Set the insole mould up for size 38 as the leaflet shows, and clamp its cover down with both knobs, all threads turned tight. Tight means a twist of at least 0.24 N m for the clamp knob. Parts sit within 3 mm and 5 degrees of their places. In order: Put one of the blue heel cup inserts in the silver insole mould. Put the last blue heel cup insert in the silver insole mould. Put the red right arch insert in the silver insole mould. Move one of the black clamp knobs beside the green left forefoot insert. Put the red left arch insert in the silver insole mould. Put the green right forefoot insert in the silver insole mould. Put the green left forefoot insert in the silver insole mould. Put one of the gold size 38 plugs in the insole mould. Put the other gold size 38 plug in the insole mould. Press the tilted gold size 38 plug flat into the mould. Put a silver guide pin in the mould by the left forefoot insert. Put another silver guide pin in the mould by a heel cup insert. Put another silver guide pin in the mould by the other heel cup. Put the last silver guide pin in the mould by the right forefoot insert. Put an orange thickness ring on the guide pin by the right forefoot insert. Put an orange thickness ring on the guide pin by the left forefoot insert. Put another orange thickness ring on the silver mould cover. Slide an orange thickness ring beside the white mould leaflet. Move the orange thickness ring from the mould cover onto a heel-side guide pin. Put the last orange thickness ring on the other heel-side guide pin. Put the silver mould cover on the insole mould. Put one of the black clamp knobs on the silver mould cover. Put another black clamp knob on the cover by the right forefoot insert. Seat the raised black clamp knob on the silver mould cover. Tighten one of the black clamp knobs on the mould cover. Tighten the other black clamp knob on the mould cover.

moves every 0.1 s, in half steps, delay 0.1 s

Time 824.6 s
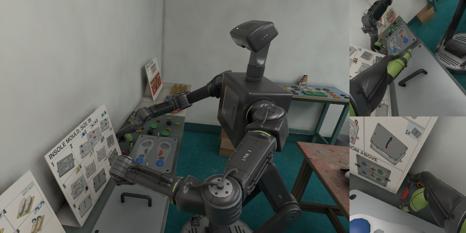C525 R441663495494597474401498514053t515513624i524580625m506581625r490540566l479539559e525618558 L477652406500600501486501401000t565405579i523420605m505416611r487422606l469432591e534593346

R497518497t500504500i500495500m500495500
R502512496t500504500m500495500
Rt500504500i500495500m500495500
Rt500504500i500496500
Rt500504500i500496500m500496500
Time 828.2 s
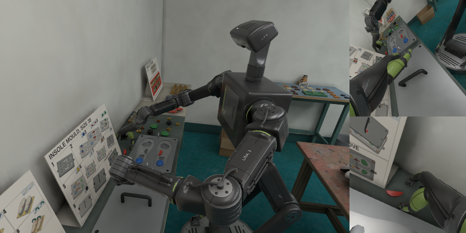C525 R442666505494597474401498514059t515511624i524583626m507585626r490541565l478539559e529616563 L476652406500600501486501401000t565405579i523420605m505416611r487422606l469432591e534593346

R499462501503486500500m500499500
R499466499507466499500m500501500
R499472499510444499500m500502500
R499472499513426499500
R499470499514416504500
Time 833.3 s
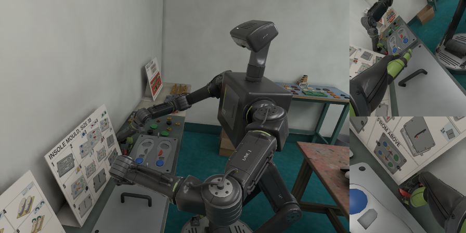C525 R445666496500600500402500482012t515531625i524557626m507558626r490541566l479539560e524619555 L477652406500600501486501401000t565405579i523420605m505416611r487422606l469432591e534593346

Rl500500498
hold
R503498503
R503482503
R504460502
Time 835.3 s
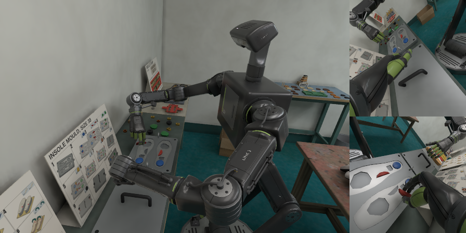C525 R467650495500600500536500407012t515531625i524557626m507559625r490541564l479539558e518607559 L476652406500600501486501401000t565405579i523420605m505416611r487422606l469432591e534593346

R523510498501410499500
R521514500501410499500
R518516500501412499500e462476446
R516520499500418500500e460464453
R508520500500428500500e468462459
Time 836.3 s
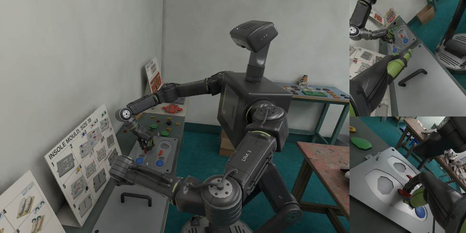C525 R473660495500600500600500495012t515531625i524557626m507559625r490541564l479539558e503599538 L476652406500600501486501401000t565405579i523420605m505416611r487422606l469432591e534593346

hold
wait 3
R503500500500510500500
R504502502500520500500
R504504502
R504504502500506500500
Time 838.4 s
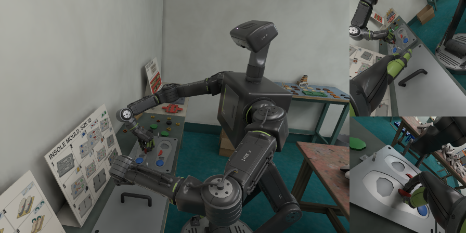C525 R473661495500600501599500486012t515531625i524557626m507559625r490541564l479539558e504600540 L476652406500600501486501401000t565405579i523420605m505416611r487422606l469432591e534593346

hold
hold
hold
R503494500
R503492500499502501500
R501496501
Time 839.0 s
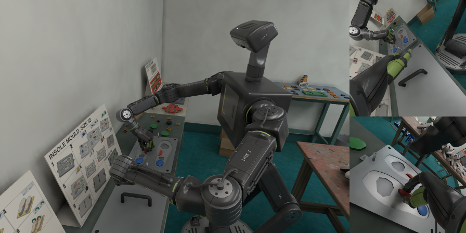C525 R473661495500600501599500486012t515531625i524557626m507559625r490541564l479539558e504600539 L476652406500600501486501401000t565405579i523420605m505416611r487422606l469432591e534593346

R501502501
hold
hold
hold
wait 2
R501500501t501502500i500499500
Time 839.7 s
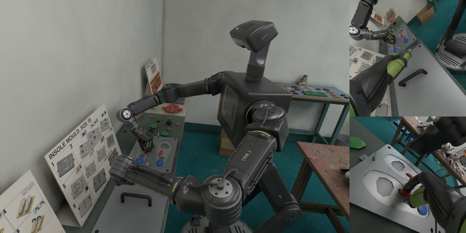C525 R473661495500600500599500485012t515531625i524557626m507559625r490541564l479539558e504600540 L476652406500600501486501401000t565405579i523420605m505416611r487422606l469432591e534593346

Rt500499500i500499500m500499500
Rt500498500i500502500m500502500
R503496500t500496500i500504500m500505500
R504480502500504500500t500490499i500514499m500511500
R504462504500514500500t500480499i500524499m500524500r500500501l500500501
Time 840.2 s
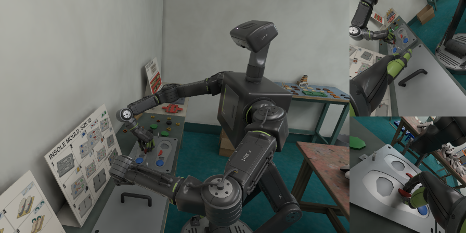C525 R473661495500600500599500485019t515528625i524561626m507563625r490541564l479539558e504600540 L476652406500600501486501401000t565405579i523420605m505416611r487422606l469432591e534593346

R509452519500538500500t500482500i500521500m500521500
R518450538500564500500i500513500m500513500l500500501e534484582
R526462555500582500500r500500501e556486606
R531476561500590500500e575490613
R531488561497594500500t501500500e589490611
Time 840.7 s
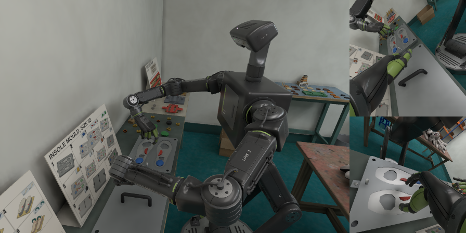C525 R478650505500600501573501432062t515508625i524585626m507585625r490541566l478539559e516596563 L476652406500600501486501401000t565405579i523420605m505416611r487422606l469432591e534593346

R530494560499594501500e597482601
R530498557500594500500
R527498554500594500500l501500501
R527498554499594501500
R527496551499594501500
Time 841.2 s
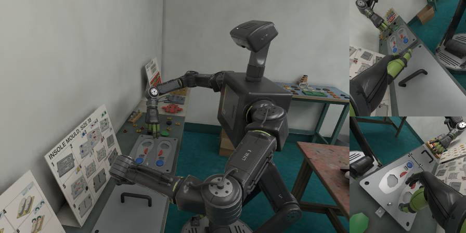C525 R485650519500600501503501400062t515508625i524585626m507585625r490541566l479539560e538591583 L477652406500600501486501401000t565405579i523420605m505416611r487422606l469432591e534593346

R527496551500590500500
R526498549500588500500
R525498545499582501500
R523498541499574501500
R522502539500570500500
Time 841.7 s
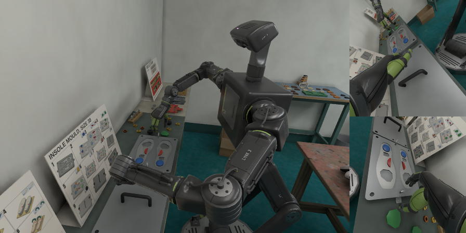C525 R491650532500600500430500429062t515508625i524585626m507585625r490541566l479539560e562577593 L477652406500600501486500401000t565405579i523420605m505416611r487422606l469432591e534593346

R522506539500568500500
R522510539500568500500
R522520539500570500500
R519534539501574501500
R514544530501566501500
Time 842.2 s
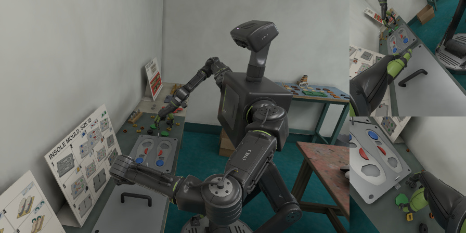C525 R497654543501600500401501485062t515508625i524585626m507585625r490541566l479539560e570570594 L477652406500600501486500401000t565405579i523420605m505416611r487422606l469432591e533593346

R508544515501544501500
R503534503501524501500
R501516499500510500500
hold
hold
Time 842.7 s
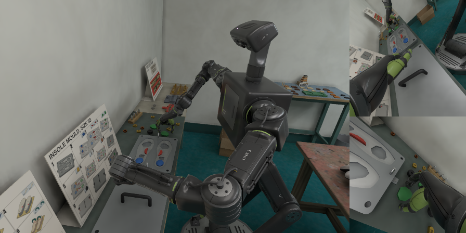C525 R498663546500600500401500514062t515508625i524585626m507585625r490541566l479539560e566576593 L476652406500600501486500401000t565405579i523420605m505416611r487422606l469432591e533593346

hold
hold
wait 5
R498506504500502500500t500505500i500496500m500495500
R492514510500504500500
R495520507i500496500m500495500
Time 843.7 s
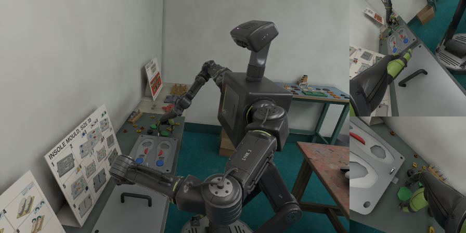C525 R497664547500600500401500515055t515512625i524582626m507582625r490541566l479539560e565577593 L477652406500600501486500401000t565405579i523420605m505416611r487422606l469432591e533593346

R500520503t500504500i500495500m500495500
Rt500504500i500495500m500495500
R501502499t499504500i500495500m500495500
Rt499504500i500494500m500495500
Rt500499500i500494500m500501500
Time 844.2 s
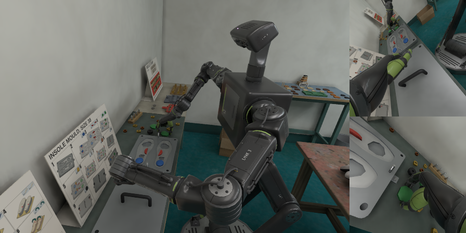C525 R497667548500600500401500516046t515515625i524576626m507576626r490541566l479539560e564578593 L477652406500600501486501401000t565405579i523420605m505416611r487422606l469432591e533593346

Rt500501500i500499500m500499500
Rt500505499i499498499m500498499r500500499l500500499
Rr500500497l500500498
R504496499l500500497
R503478500i500497500r500500497
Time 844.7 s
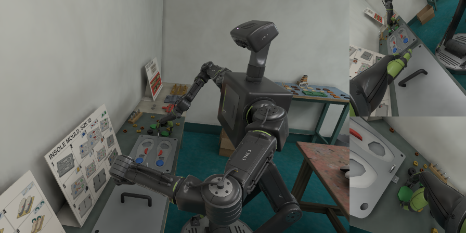C525 R497667547500600500401500516045t515516624i524576625m507576625r490541564l479539558e564578593 L476652406500600501486500401000t565405579i523420605m505416611r487422606l469432591e533593346

R499454499m500497500l500501498
R490426482
R481410461
R471432426
R467466395500498500500e410562479
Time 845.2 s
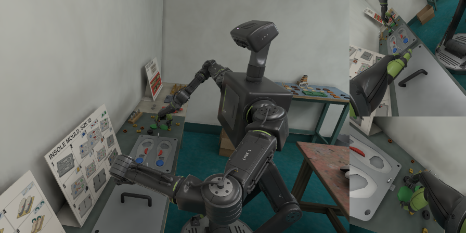C525 R494651542500600500401500516045t515515624i524576625m507575626r490541562l479540556e566575593 L477652406500600500486500401000t565405579i523420605m505416611r487422606l469432591e533593346

R489490378e393568468
R517498379
R537516391
R541534414
R528544450
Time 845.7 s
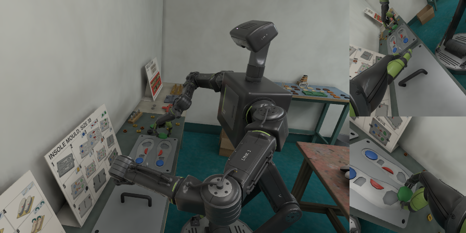C525 R495652512500600500401500515045t515515624i524576625m507575626r490541562l479540556e541592584 L476652406500600501486501401000t565405579i523420605m505416611r487422606l469432591e533593346

R512544481
R503528497
hold
hold
hold
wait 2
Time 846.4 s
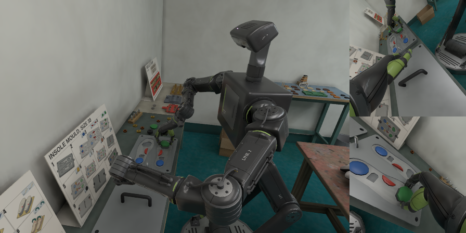C525 R498660508500600500401500515045t515515624i524575625m507575626r490541562l479540556e537601579 L477652406500600501486501401000t565405579i523420605m505416611r487422606l469432591e534593346

hold
R501504501
R501510501
R501512501
R501508499
R501504499
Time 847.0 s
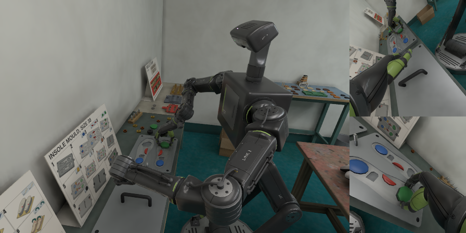C525 R497662509500600500401500515045t515515624i524575625m507575626r490541562l479540556e538601579 L476652406500600501486501401000t565405579i523420605m505416611r487422606l469432591e534593346

hold
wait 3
R503496500
R501494501t501504500
R501496501
R501500501
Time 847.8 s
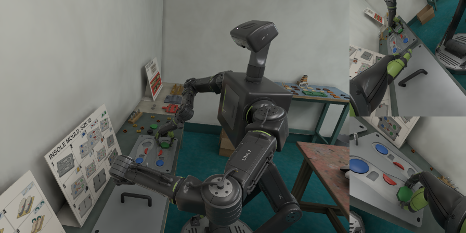C525 R497662509500600500401500515045t515515624i524575625m507575626r490541562l479540556e538601579 L476652406500600501486501401000t565405579i523420605m505416611r487422606l469432591e534593346

R503502500
hold
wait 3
R501500499t500502500i500499500m500499500
Rt500500499i500499500m500499500
Rt500498500i500502500m500502500
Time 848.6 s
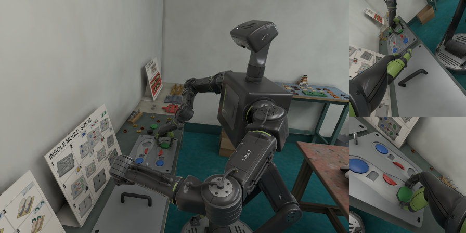C525 R497662508500600500401500515046t515515624i524575626m507575625r490541562l479540556e538602579 L477652406500600501486501401000t565405579i523420605m505416611r487422606l469432591e534593346

R501496501t500496500i500505500m500505500
R501482501t500493500i500510500m500511500r500500501l500500501
R498464504499498501500t500495500r500500502l500500502
R489448521499490501500t500498500i500504500m500505500l500499503
R478440544500480500500r500500502
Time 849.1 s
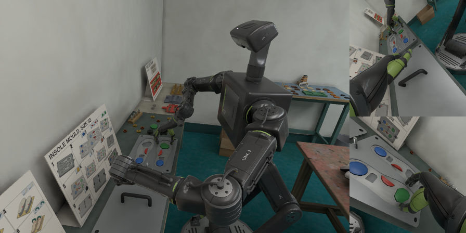C525 R496656510500600500401500512062t515508624i524585626m507586625r491540564l479540558e539597582 L476652406500600501486501401000t565405579i523420605m504416611r487422606l469432591e534593346

R461454573501472499500m500499500r500500502
R450476594501464499500
R446490608500460500500
R451496609499458501500
R462498601499462501500
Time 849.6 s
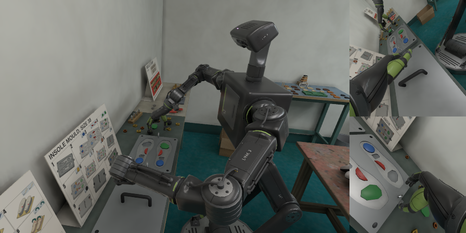C525 R486650531501600500401501483061t515509624i524585626m507585626r491540566l478539559e555582591 L477652406500600501486501401000t565405579i523420605m505416611r487422606l469432591e534593346

R471498593501466501500
R481500590501468501500
R493504590500468500500
R501506591500470500500
R503524578500472500500
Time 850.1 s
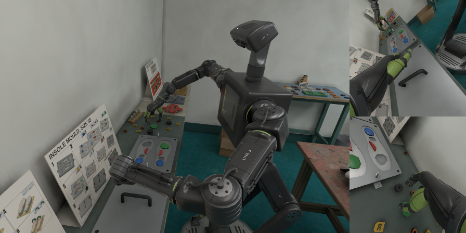C525 R480650557500600500411501454061t515509624i524585626m507585626r491540566l478539559e565575593 L476652406500600501486501401000t565405579i523420605m505416611r487422606l469432591e533593346

R504548564500474500500l500500501
R505558538500480500500
R503548516500488500500
R503530500
R503510497501498501500
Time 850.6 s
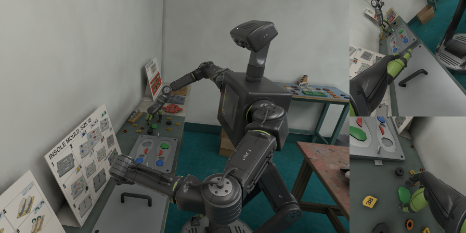C525 R480662569500600500420500439061t515509624i524585626m507585626r491540566l478539560e562577593 L476652406500600500486500401000t565405579i523420605m505416611r487422606l469432591e534593346

hold
hold
hold
R496502504t500503500i500498500m500497500
R491508505500502500500t500505500i500495500m500495500
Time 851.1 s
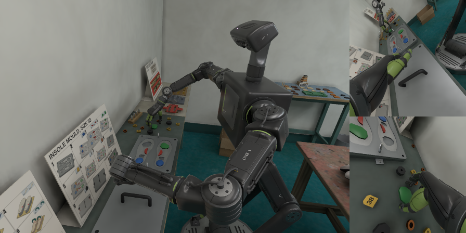C525 R480663569500600500421500439061t515509624i524585626m507585626r491540566l478539560e562578593 L477652406500600500486500401000t565405579i523420605m504416611r487422606l469432591e534593346

R494514503t500505500m500495500
R499516501t500505500i500495500m500495500
Rt500504500i500495500m500495500
R504500499t500504500i500495500m500495500
Rt500504500i500494500m500495500
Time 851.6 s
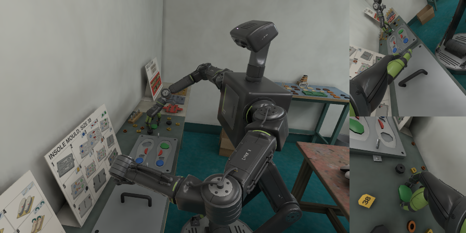C525 R478666570500600500420500440047t515515624i524577626m507577626r491540566l478539560e560580592 L476652406500600501486500401000t565405579i523420605m504416611r487422606l469432591e533593346

Rt500499500i500499500m500499500
Rt500504499i499499499m500498499r500500499l501500499
R501500499r499500498l501500497
Rt500505500i500498500r499500497
R501496499
R501478499500494500500r500501498l500501498
R500458494500484500500
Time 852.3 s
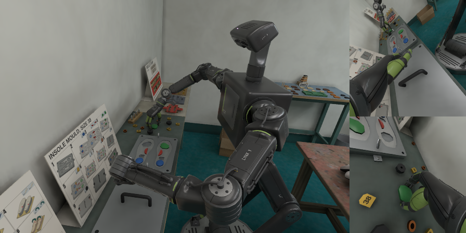C525 R479666570500600500420500440045t515516624i524576625m507576625r490540563l479539557e560580592 L477652406500600501486500401000t565405579i523420605m504416611r487422606l469432591e533593346

R498436480500460500500
R496424460500436500500
R493436439500420500500e450512489
R491458422499412499500e427520479
R490478415499408499500
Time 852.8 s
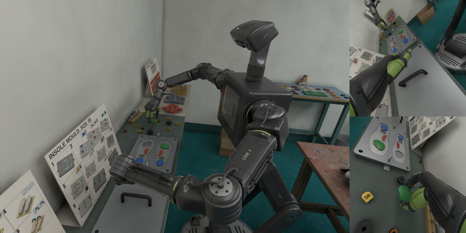C525 R478651560499600500461500408045t515516625i524576626m507576625r490541562l479540556e552581590 L477652406500600500486500401000t565405579i523420605m505416611r487422606l469432591e534593346

R493492415499408499500
R494496416499410499500
R494494419500410500500
R494496419501410499500e406516434
R494498416501410499500e405512424
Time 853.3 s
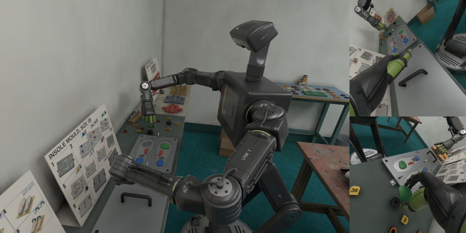C525 R475649540500600500535500406045t515516625i524576626m507576625r490541562l479540556e533587581 L476652406500600500486500401000t565405579i523420605m505416611r487422606l469432591e534593346

R494500413500410500500e412512418
R495504411499410499500e417514408
R494520416500418500500e430516407
R495534426500430500500e444520411
R499542455500452500500e466520436
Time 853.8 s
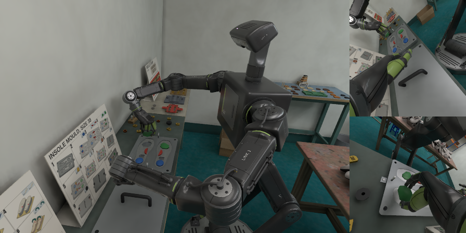C525 R473652518500600500593500463045t515516625i524576626m507576625r490541562l479540556e511591559 L476652406500600501486500401000t565405579i523420605m505416611r487422606l469432591e534593346

R502540482500474500500
R504522499
R503506503
hold
hold
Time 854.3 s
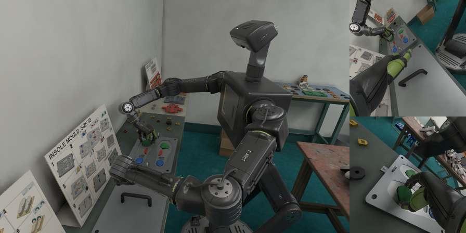C525 R473660512500600500599500486045t515516625i524576626m507576625r490541562l479540556e507594550 L477652406500600501486501401000t565405579i523420605m505416611r487422606l469432591e534593346

hold
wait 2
R504500499500502500500
R504504499500504500500
R504506499
R503504500
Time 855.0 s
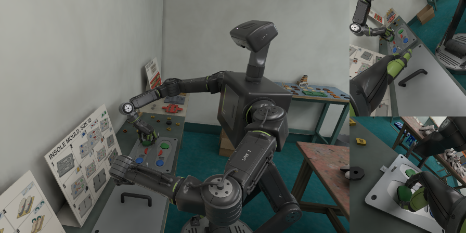C525 R473661512500600500599500484045t515516625i524576626m507576625r490541562l479540556e507595550 L476652406500600501486501401000t565405579i523420605m505416611r487422606l469432591e534593346

hold
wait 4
R501496501
R503494503
R503496503
R503500500
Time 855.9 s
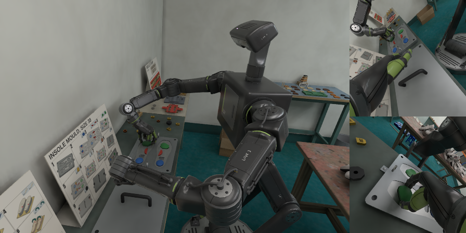C525 R473661512500600500599500484045t515516625i524576626m507576625r490541562l479540556e507595550 L476652406500600501486501401000t565405579i523420605m505416611r487422606l469432591e534593346

hold
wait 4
R501500501t501502500i500499500m500499500
Rt500499500i500499500m500499500
Rt500498500i500502500m500502500
R503494500t500496500i500505500m500505500
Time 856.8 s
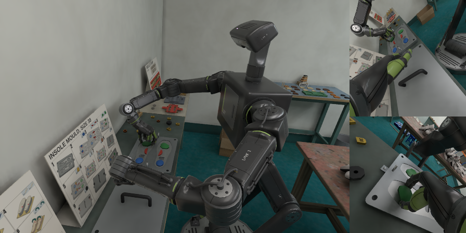C525 R473662512500600500599500484046t515515625i524576626m507576625r490541562l479540556e507595550 L476652406500600501486501401000t565405579i523420605m505416611r487422606l469432591e534593346

R503480500t500493500i500509500m500508500r500500501l500500501
R504464504r500500502l500500502
R517450525t500497500i500503500r500499503l500499503
R534444550r500499503
R553458576500502500500t500501500
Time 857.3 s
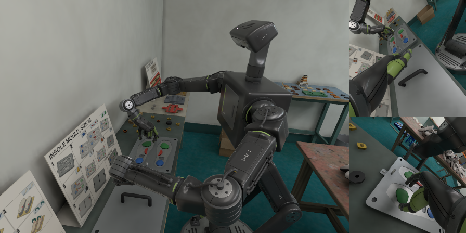C525 R474655514500600500599500484060t515509625i524584626m507584625r490541564l478540558e508592554 L476652406500600501486501401000t565405579i523420605m505416611r487422606l469432591e534593346

R565478595l501500501e564476585
R571492606e572478583
R571496606e580482576
R573498604e583482568
R570496601
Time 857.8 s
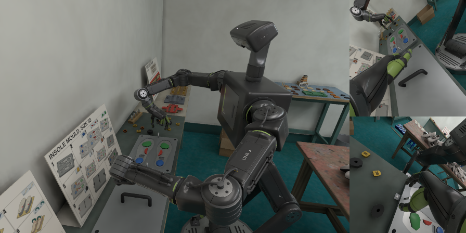C525 R491650538500600500599500483060t515509625i524584626m507584625r490540566l479539559e526586576 L477652406500600501486501401000t565405579i523420605m505416611r487422606l469432591e534593346

R571498603
R571498603
R571502603
R570510598
R558530582
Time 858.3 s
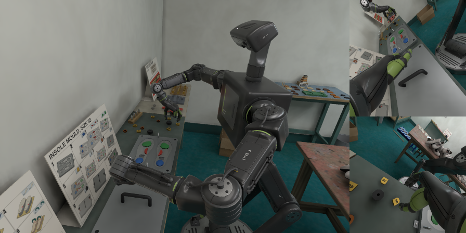C525 R510650566500600500598500483060t515509625i524584626m507584625r490540566l479539559e550580590 L477652406500600501486501401000t565405579i523420605m505416611r487422606l469432591e534593346

R544548560
R524552532
R511544512
R503524500
hold
